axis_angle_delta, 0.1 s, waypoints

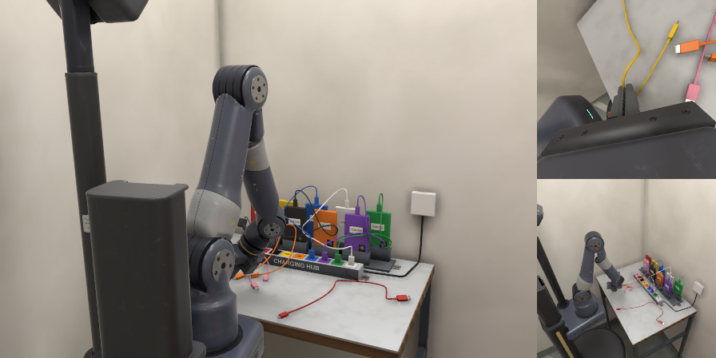R 310 52 46, 5 60 -80, 89 -40 -24, 1. Base. Camera -804 -391 590, 94 27 -22, 27 -96 -1

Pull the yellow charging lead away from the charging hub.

position: -0.6 -2.8 -0.9; rotation: -0.23 -0.39 0.89 1.8; gripper: 0.0
base: 0.0 0.1 0.0
